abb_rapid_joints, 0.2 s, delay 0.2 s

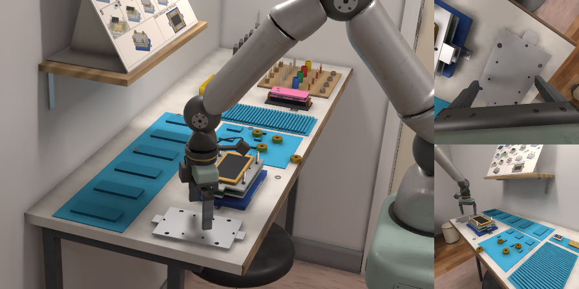R joints -20 33 -6 111 4 38 157, 502 125 45, -2 -1 -100, -56 83 0, 107. Torso joints 535. Camera 67 1387 839, 28 -86 -43, -94 -33 5
MoveAbsJ [-20.1,32.6,-5.9,110.5,4.4,38.1,157.3], vmax, fine, tool0;
g_MoveTo 106.8;
Set_torso [535.1];

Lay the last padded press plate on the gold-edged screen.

MoveAbsJ [-20.8,32.9,-6.1,111.0,5.4,36.3,159.1], vmax, fine, tool0;
